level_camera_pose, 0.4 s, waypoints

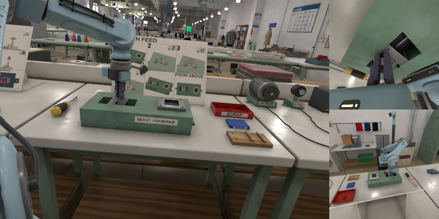R -134 220 674, 0 100 0, 80 1 -60, 7. Base. Camera 298, 3 36 93, 100 -8 0
R466555419500600500580501440007 B500500500

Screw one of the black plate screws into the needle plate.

R467555420500600500597500524022
